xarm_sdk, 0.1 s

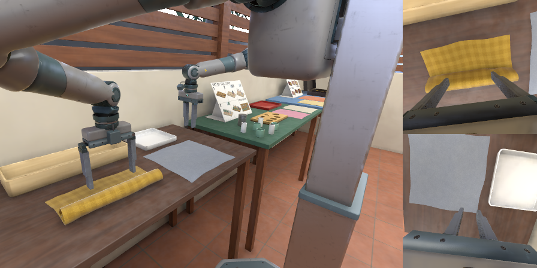R 563 -158 108, 0 1 -100, 100 0 0, 39. L 434 334 68, 0 0 -100, -2 -100 0, 128. Base. Camera -155 619 430, 60 -73 -33, -76 -65 4
right.set_servo_cartesian([563.1, -158.5, 108.4, -179.9, -0.3, 89.9])
right.set_gripper_position(259)
left.set_servo_cartesian([433.6, 334.2, 67.9, -180.0, 0.0, -1.3])
left.set_gripper_position(850)
base.move(0.0, 0.0, 0.0)

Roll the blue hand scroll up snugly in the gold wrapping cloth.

right.set_servo_cartesian([563.2, -158.2, 108.0, -179.9, -0.3, 89.9])
left.set_servo_cartesian([390.3, 335.4, 70.0, -180.0, 0.1, -1.3])
base.move(0.0, 0.1, 0.0)
